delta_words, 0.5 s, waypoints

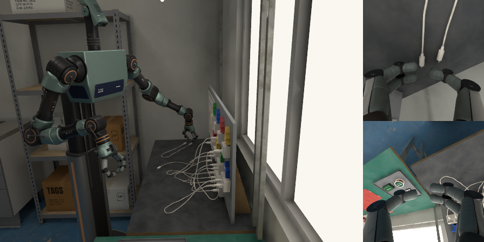R -294 520 1036, 34 93 -16, 41 1 91, 22, tips 0 -20 129, 12 19 131, -12 19 131. L 44 697 1940, 5 96 29, -80 -14 59, 22, tips 0 20 129, 12 -19 131, -12 -19 131. Base. Camera 740, -1 27 96, 100 3 0

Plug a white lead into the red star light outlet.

R right 1 open 1t500500500i500500500m500500500 L left 3 down 40 near 2 tipaway 0 close 1t500501501i500500500m500500500 B500500500
